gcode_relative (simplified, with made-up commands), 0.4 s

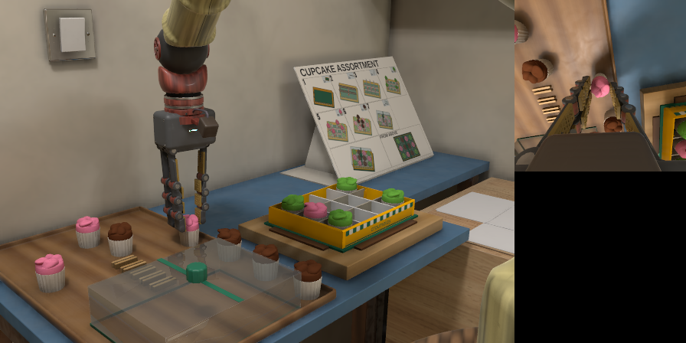R 562 -550 59, 0 0 -100, -54 -84 0, 33. Camera 125 243 393, 35 -89 -28, -93 -36 0

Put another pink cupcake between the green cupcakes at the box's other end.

G91 G1 X-11.6 Y-9.8 Z46.0 A0.0 B0.0 C0.0 S29.8
